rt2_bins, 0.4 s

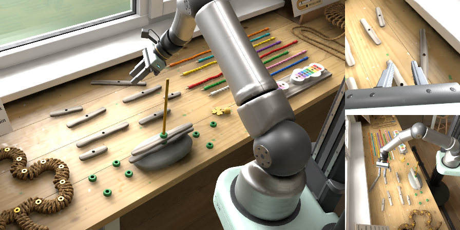R 232 -607 834, 68 -6 -73, -9 -100 -1, 37. Base. Camera 449 481 1617, -24 -72 -65, -96 26 7

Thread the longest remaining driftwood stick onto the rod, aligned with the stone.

0 141 83 119 128 128 108 170 128 128 128
